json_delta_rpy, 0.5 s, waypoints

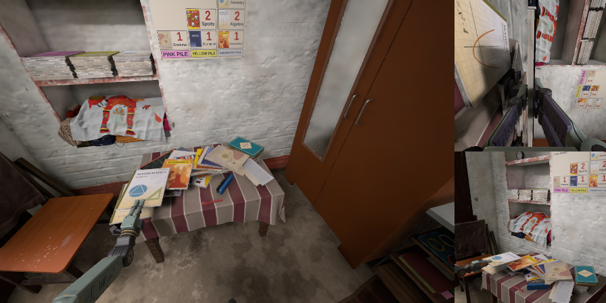R 770 431 114, 99 12 -2, 2 0 100, 9. Base. Head 0 36. Camera 244 0 816, 81 0 -59, 0 -100 0

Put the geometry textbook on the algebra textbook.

{"arm": {"position": {"x": -69.8, "y": 77.3, "z": -2.3}, "rotation": {"roll": -0.1, "pitch": -1.5, "yaw": 5.0}, "grip": 0.00}}
